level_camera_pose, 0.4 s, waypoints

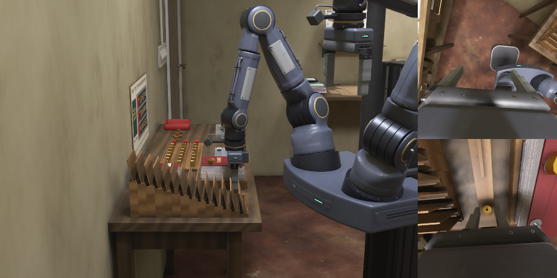R 78 581 1634, 0 100 0, 3 0 100, 33. L 290 175 1115, 0 100 0, -37 0 93, 110. Base. Camera 619, 0 25 97, 100 1 0
R519645659500600500503500600033 L572544529500600500463500593110 B500500500

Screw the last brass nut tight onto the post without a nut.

R520649658499600500503500600000
